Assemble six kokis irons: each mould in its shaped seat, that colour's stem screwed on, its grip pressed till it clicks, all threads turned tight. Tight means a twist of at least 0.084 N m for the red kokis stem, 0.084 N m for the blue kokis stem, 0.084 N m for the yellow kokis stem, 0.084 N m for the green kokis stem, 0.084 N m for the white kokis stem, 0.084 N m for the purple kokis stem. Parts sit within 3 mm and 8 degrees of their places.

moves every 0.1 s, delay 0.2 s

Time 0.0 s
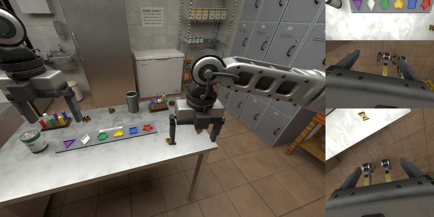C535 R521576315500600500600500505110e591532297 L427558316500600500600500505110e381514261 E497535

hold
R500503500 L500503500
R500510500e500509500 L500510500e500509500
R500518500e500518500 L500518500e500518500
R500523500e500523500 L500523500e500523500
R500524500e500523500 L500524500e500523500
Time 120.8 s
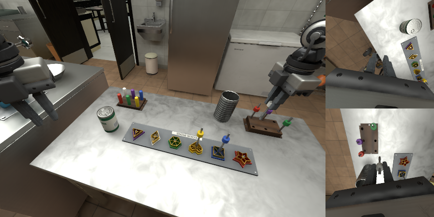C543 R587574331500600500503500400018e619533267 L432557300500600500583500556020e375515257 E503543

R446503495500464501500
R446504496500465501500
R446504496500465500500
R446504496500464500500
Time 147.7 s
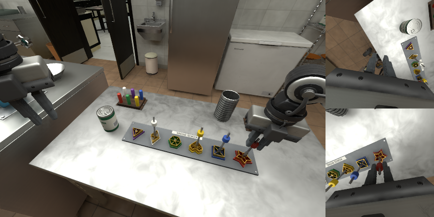C543 R568589302500600500586500450018e624535257 L432557300500600500583500556020e375515257 E503543

R501502500500557500500
R501502500500558500500
R501502500500558500500
R500502500500557500500e501499499
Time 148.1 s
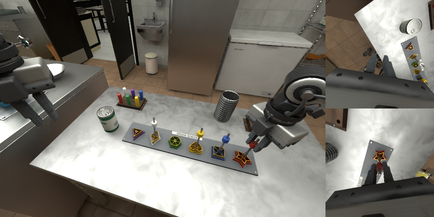C543 R568589302500600500521500402018e624535257 L432557300500600500583500556020e375515256 E503543

R500502500500557500500
R501502500500557500500
R501502500500557500500
R501502499501558500500
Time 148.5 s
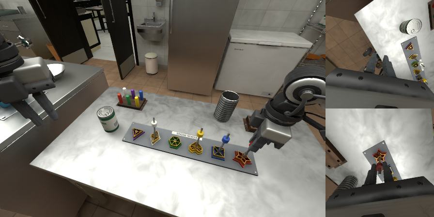C543 R568589302500600500442500419018e624535257 L432557300500600500583500556020e375515256 E503543

R500503499500558500500e500498500
R500503500500557500500
R500503500500557500500
R500503499500557500500
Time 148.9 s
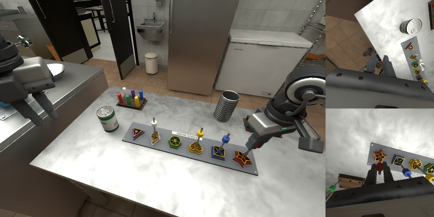C543 R568589302500600500401500489018e624535256 L432557300500600500583500556020e375515256 E503543

R500503499500557500500
R500503500500557500500
R500503500500557500500
R500503500500557500500e500499500
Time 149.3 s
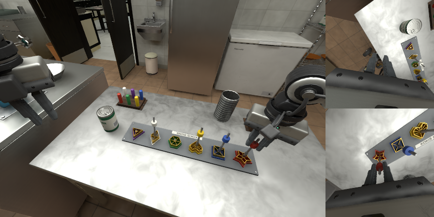C543 R568589302500600500425500566018e624535256 L432557300500600500583500556020e375515256 E503543

R500503499500558500500
R500503499500558500500
R500503500500553500500
R500503500500534500500
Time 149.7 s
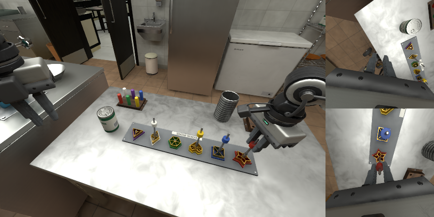C543 R568590302500600500499500600018e624536256 L432557300500600500583500555020e375515257 E503543

hold
hold
hold
R500503500500477500510
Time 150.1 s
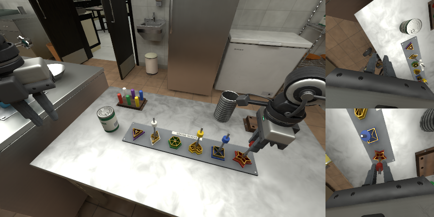C543 R568590302500600500538500592018e624536256 L432557300500600500583500556020e375515256 E503543

R500503500500454500508
R500501500500445500500e500498500
R500499500500444500500
R500500500500444500500
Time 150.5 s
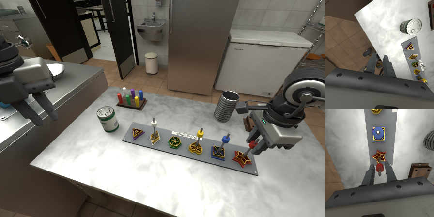C543 R568590302500600500496500600026e624537256 L432557300500600500583500556020e375515256 E503543

R500500500500444500500
R500500500501444500500
R500500500501444500500e500497500
R500500500500444500500
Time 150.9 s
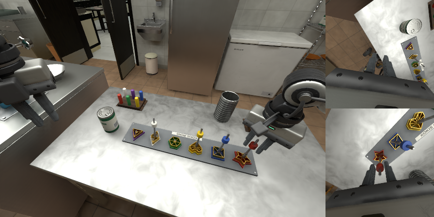C543 R568591302500600500424500565026e624537256 L432558300500600500583500556020e375515256 E503543

R500499500500443500500
R500500500500443500500
R500500500500444500500
R500500500500444500500
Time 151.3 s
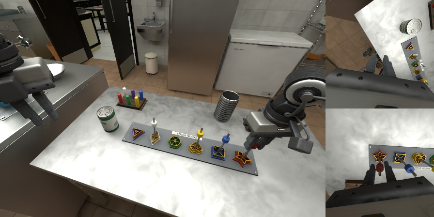C543 R568590302500600500401500487026e624536256 L432557300500600500583500556020e375515256 E503543

R500500500500444500500e500498500
R500501500500444500500
R500500500500444500500
R500500500500443500500
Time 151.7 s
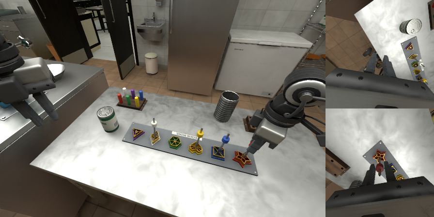C543 R568591302500600500442500419026e624536256 L432558300500600500583500555020e375515256 E503543

R500500500500443500500
R500500500500444500500e500496501
R500500500500444500500
R500500500500444500500
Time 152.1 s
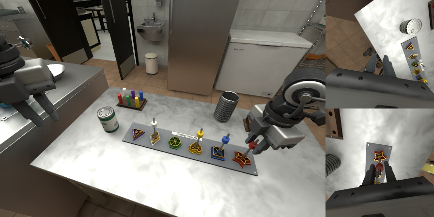C543 R568591302500600500521500402026e624536256 L432558300500600500583500556020e375515256 E503543

R500500500500444500500
R500500500500444500500
R500500500500444500500
R500500500500444500500
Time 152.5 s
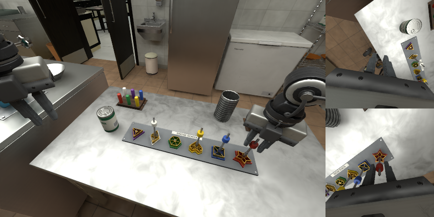C543 R568590302500600500586500449026e624535256 L432557300500600500583500556020e375515256 E503543

R500500500500443500500e500498500
R500500500500443500500
R500500500500447500486
R500501500500465500500
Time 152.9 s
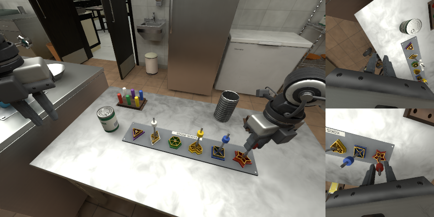C543 R568590302500600500595500530026e624535256 L432557300500600500583500555020e375515256 E503543

R500500500500489500500
R500500500500519500500
R500500500500543500492
R500500500500555500500e500499500
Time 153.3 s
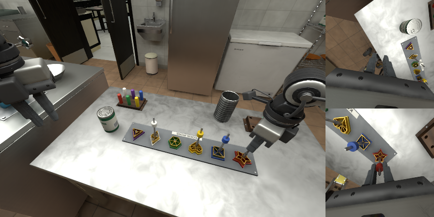C543 R568590302500600500578500562018e624535256 L432558300500600500583500556020e375515256 E503543

R500500500500557500500
R500500500500557500500
R500500500500556500500
R500500500500556500500e499499501
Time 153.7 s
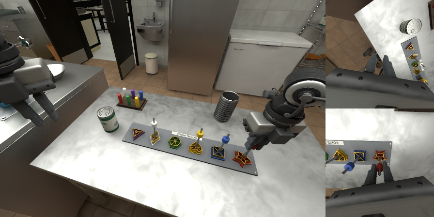C543 R568590302500600500599500488018e624535256 L432558300500600500583500556020e375515256 E503543

R501500500500557500500 Le500503501
R501501500500557500500e500499500
R500501500500557500500
R500501500500556500500
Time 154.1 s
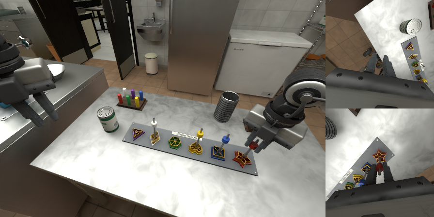C543 R568590302499600500558501419018e624535256 L432557300500600500583500555020e375515257 E503543

R500501500500556500500
R500501500500557500500
R500501500500557500500e500497501
R500501500500557500500
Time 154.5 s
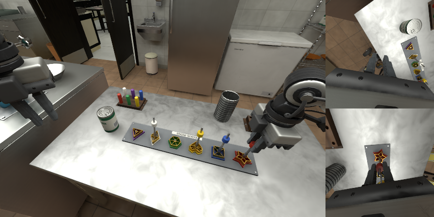C543 R568590302500600500479500402018e624536256 L432557300500600500583500556020e375515257 E503543

R500501500500557500500
R500501500500556500500
R500501500500556501500
R500501500500557501500
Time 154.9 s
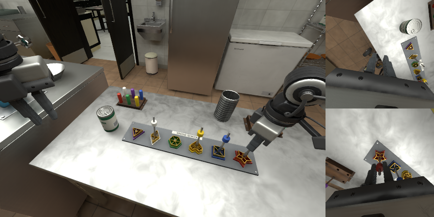C543 R568590302500600500413500450018e624535257 L432557300500600500583500556020e375515257 E503543

R500501500500557500500
R500501500500557500500
R500501500500557500500e501498499
R500501500500556500500
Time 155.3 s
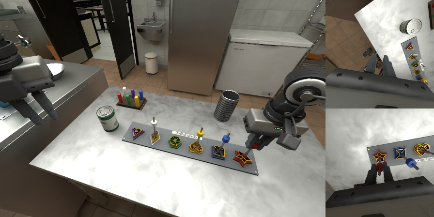C543 R568590302500600500405500531018e624536257 L432557300500600500583500556020e375515257 E503543

R500501500500556500500
R500501500501557500500
R500501500501557500500
R500501500500557500500
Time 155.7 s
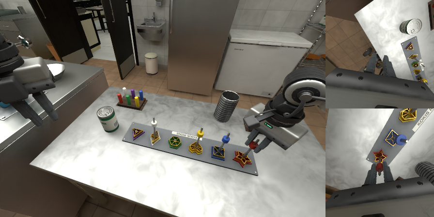C543 R568590302500600500459500591018e624536257 L432557300500600500583500556020e375515257 E503543

R500501501500553500500
R500501501500533500500
R500501500501512500500
hold
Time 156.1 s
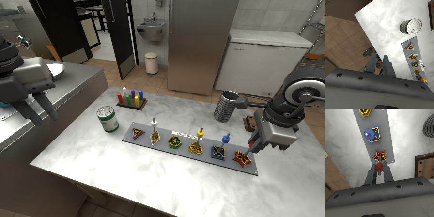C543 R568590302500600500535500594018e624537256 L432557300500600500583500556020e375515257 E503543

R500501500500500500500
hold
hold
R500501500500476500510e500495501
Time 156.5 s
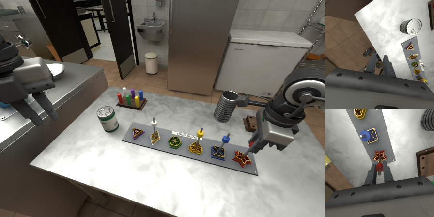C543 R568590302500600500539500592018e624537256 L432557300500600500583500556020e375515257 E503543

R500501500500453500508
R500500501500444500500
R500500500500444500500
R500500500500444500500
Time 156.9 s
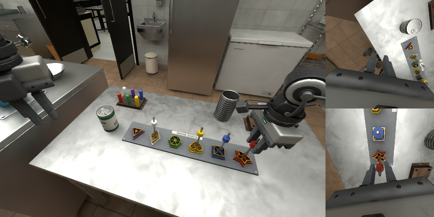C543 R568590302500600500497500600026e624535256 L432556300500600500583500556020e375515257 E503543

R500500500500443500500
R500500500500443500500
R500500500500444500500e501497499
R500500500500444500500
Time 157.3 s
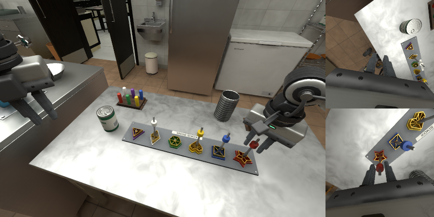C543 R568590302500600500424500565026e624536257 L432556300500600500583500556020e375515257 E503543

R500500501501444500500
R500500500500444500500
R500499500500444500500
R500500500500443500500
